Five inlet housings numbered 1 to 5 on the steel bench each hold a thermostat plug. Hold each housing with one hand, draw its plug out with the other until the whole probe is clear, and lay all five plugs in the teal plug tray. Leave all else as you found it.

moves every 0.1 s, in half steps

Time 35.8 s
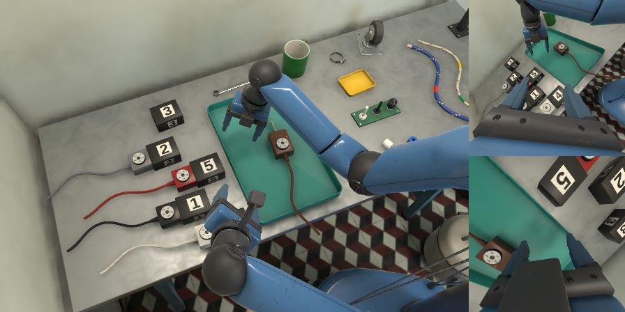C562 R499741398475597494407478529077e571700346 L499697329508566575577544454067e567665252

R440498492482532512500
R442498492482532512500
R442496492482532512500
R441498490480532511500
R441498490480530511500
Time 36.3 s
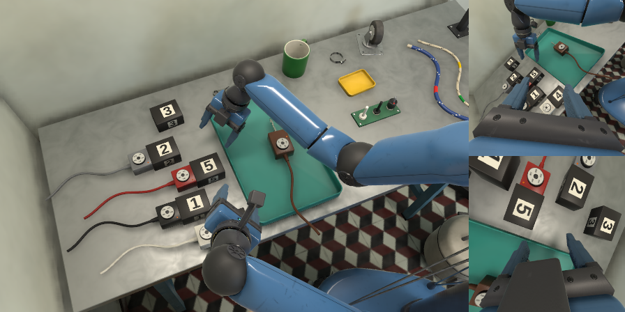C562 R482741395462591486423477560077e564697350 L499697329508566575577544454067e567665252

R442498491478530511500
R441496490479530509500
R441496490477528508500
R442496492477528508500
R442496492477528508500
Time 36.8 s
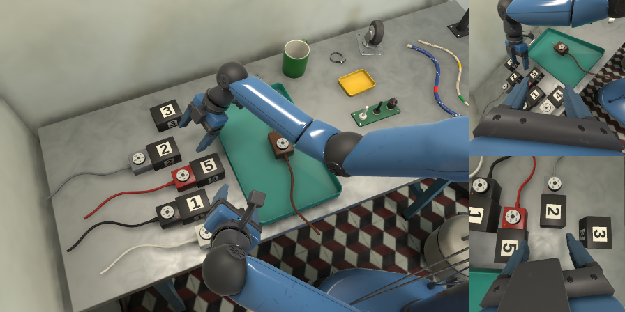C562 R466741393450584480445487583077e557692354 L499697329508566575577544454067e567665252

R444498491477526508500
R450498493478524506500
R462496496482518505500
R474496495489512503500
R488498497493506502500
